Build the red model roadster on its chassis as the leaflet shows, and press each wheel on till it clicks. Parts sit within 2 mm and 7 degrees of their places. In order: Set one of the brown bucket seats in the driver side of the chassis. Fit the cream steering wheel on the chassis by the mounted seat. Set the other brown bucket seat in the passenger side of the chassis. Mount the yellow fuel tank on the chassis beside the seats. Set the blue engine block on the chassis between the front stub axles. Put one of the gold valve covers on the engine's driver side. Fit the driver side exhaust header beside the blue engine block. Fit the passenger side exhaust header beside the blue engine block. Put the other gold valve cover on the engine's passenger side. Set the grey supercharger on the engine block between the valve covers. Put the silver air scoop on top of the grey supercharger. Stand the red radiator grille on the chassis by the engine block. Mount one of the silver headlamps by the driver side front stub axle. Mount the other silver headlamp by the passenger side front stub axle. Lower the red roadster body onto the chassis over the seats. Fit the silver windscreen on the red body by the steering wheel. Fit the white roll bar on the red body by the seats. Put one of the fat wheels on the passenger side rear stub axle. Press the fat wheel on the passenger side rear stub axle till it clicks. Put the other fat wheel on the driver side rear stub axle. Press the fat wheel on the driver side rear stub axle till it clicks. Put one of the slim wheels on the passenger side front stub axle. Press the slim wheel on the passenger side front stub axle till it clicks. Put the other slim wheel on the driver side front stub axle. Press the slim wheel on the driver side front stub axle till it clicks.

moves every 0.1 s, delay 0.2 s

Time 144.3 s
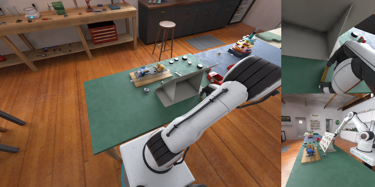C552 R626679376480598500498500600034t521528677i521605678m509562605r486557594l470556585e573554303

R499497499m500500495r500500496l501501496
R499486499500501502500t501519497i501483497m500500496r500500496l501501496
R499471498500504504500m500500496r500500496
R498455495500507508500m500500496r500501496l500501497
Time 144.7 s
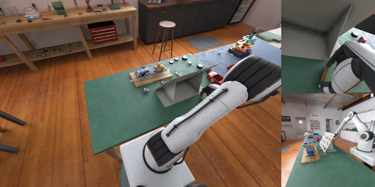C552 R626677376479598500499500600032t521529677i522602678m509562598r486557588l470557579e573553302

R497445493499510512500m500500496r500501496l500501497
R496439492498512516500m500500496r500501496l500501497
R495438490497513518500m500500496r499501496l500501497
R495437490494513520500
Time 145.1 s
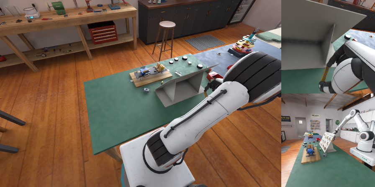C552 R624654373464593503514502599032t522529677i521603678m509562593r486558583l470558575e567547296

R493438491492514521500m500501497r499502498l500501498
R489439495488515522500
R483440500485516521500
R476444510480518518500m500501500r500502499
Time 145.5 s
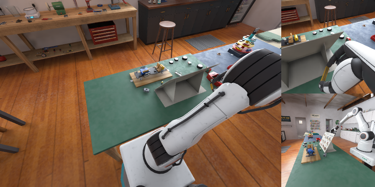C552 R619627369439579505532519593032t522529677i521603678m509563589r486559580l469559573e562543292

R469450518477519514500
R463459526475519508500
R459468531475518502500
R454476535477517494500
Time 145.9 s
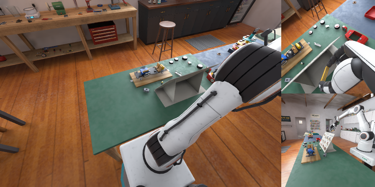C552 R607605376425567502550553568033t522529677i521603678m509564589r486561579l469559572e553539293

R452483537480515488500
R450489536484512483500
R451496535487509479500
R451504534490505477500
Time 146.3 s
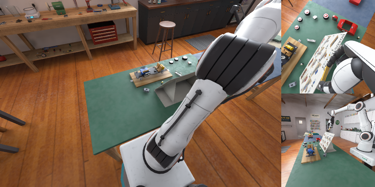C552 R588598391437577498572560536033t522529677i521603678m509564589r486561579l469559572e540536296

R451513535492500476500
R452520535494498478500
R452526535498498481500
R453531534501498485500
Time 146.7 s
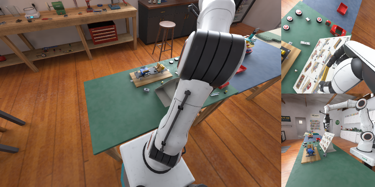C552 R566605408471595488591531527033t522529677i521603678m509564589r486561579l469559572e531536301

R454532532504500489500
R454533530507501492500
R453533528509502495500
R453534526510503498500
